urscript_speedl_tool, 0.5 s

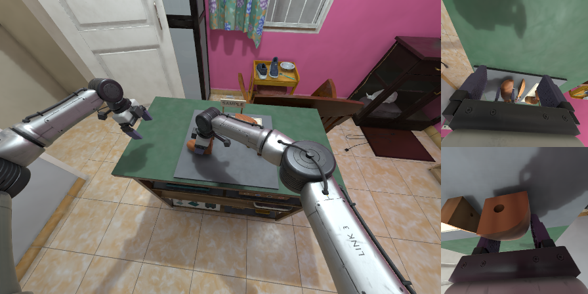R -90 543 377, -29 96 3, -11 0 -99, 56. L -323 456 411, 26 97 -3, 12 0 99, 94. Camera 598, 0 83 56, 100 0 0

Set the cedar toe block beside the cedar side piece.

speedl(in_tool([0.010, -0.041, 0.030, 0.00, 0.00, 0.00]), a=5) # right
rq_move(117) # right
speedl(in_tool([0.000, 0.000, 0.000, 0.00, 0.00, 0.00]), a=5) # left
rq_move(0) # left
